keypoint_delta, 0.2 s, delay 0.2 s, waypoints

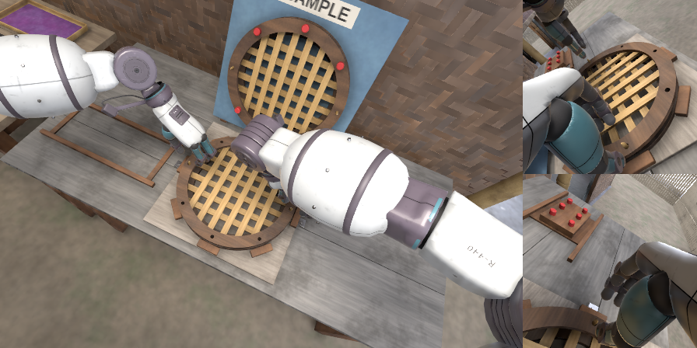R 175 622 255, 5 100 1, 90 -3 -43, 34, tips 21 31 153, 34 85 154, 9 86 154. L -113 633 388, 3 100 1, -89 2 45, 42, tips 21 -26 153, 29 -89 154, 6 -89 155. Base. Camera 729, 12 87 47, 99 -13 0

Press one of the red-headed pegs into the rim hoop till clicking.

R562484506501499485495500513t500503500i500496500m500496500 L477452504496500502504500498t500500500i500501500m500500500 B500500500
